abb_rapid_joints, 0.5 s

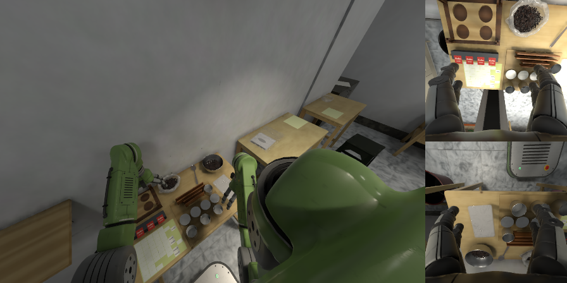R joints 38 -40 57 101 106 163 -21, 288 -358 181, 0 0 -100, 0 100 0, 126, tips 18 -74 147, 18 74 147, -18 74 147, -18 -74 147. L joints -26 9 72 28 126 140 -118, 530 -21 255, 0 0 -100, 0 -100 0, 126, tips 18 74 147, 18 -74 147, -18 -74 147, -18 74 147. Torso joints 765. Base. Head -38 43. Camera 98 -53 867, 57 -45 -68, -62 -78 0
T_ROB_R: MoveAbsJ [37.7,-40.3,57.0,101.1,106.5,163.2,-21.3], vmax, fine, tool0;
T_ROB_R: g_MoveTo 126.1;
T_ROB_R: Set_thumb [18.4,-73.8,146.7];
T_ROB_R: Set_index [18.4,73.6,146.7];
T_ROB_R: Set_middle [-18.4,73.6,146.7];
T_ROB_R: Set_ring [-18.4,-73.6,146.7];
T_ROB_L: MoveAbsJ [-25.9,8.7,71.9,28.2,126.3,139.7,-117.7], vmax, fine, tool0;
T_ROB_L: g_MoveTo 126.1;
T_ROB_L: Set_thumb [18.4,74.0,146.6];
T_ROB_L: Set_index [18.4,-74.1,146.5];
T_ROB_L: Set_middle [-18.4,-74.1,146.5];
T_ROB_L: Set_ring [-18.4,74.1,146.5];
Set_torso [765.1];
Set_base [0.0,0.0,0.0];
Set_head [-38.3,42.9];

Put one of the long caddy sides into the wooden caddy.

T_ROB_R: MoveAbsJ [37.6,-40.6,57.1,101.5,106.4,163.3,-21.2], vmax, fine, tool0;
T_ROB_L: MoveAbsJ [-25.8,8.2,72.4,28.4,126.2,139.8,-118.0], vmax, fine, tool0;
Set_base [53.9,-114.9,-1.4];
